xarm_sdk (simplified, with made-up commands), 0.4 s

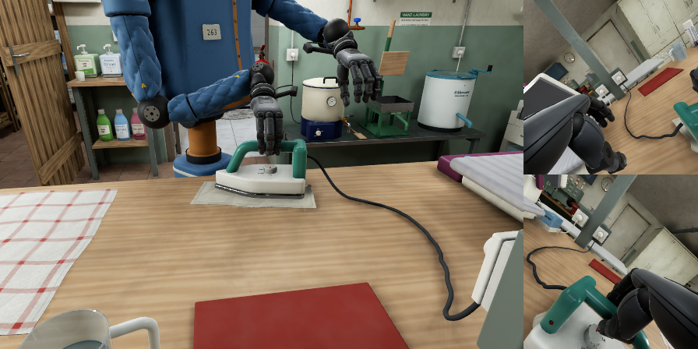R 423 -170 114, 23 -26 -94, 61 -71 34, 17, tips 17 21 124, 24 56 125, 6 54 125, -13 53 122. L 539 9 218, 26 -22 -94, -73 60 -34, 57, tips 17 -10 123, 27 -83 125, 6 -84 124, -16 -84 121. Camera 851 -808 399, -53 73 -42, 81 59 0
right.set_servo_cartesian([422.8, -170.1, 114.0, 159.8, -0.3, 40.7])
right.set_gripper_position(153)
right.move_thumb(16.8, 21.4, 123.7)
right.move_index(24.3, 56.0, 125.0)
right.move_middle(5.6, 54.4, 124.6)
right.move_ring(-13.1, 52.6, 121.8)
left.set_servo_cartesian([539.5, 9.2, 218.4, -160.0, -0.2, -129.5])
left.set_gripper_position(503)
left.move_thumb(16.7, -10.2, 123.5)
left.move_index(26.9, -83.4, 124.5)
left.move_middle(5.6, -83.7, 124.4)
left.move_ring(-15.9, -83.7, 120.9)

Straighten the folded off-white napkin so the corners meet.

right.set_servo_cartesian([423.3, -169.5, 122.4, 159.8, -0.3, 40.7])
right.set_gripper_position(1)
right.move_thumb(20.8, 58.7, 110.4)
right.move_index(22.3, 34.0, 114.9)
right.move_middle(5.6, 44.8, 118.9)
right.move_ring(-12.0, 44.8, 118.1)
left.set_gripper_position(505)
left.move_thumb(16.8, -10.2, 123.5)
left.move_index(27.0, -83.6, 124.5)
left.move_middle(5.6, -83.8, 124.4)
left.move_ring(-16.0, -84.2, 120.8)
